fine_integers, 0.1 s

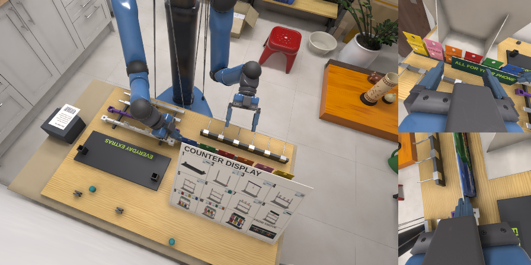R 571 138 929, -6 56 -82, 97 -15 -17, 2. L 516 380 1017, 86 0 -50, 0 -100 0, 94. Base. Camera 986 262 1763, -48 -4 -88, -19 98 5
57098,13839,92872,-20160,-16483,-4469,188,51575,38010,101679,-27237,-20,-15648,9400,0,0,0

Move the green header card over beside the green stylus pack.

57121,13833,92844,-20239,-16400,-4497,2188,51606,38004,101672,-27237,-19,-15646,9400,-2,3,-3
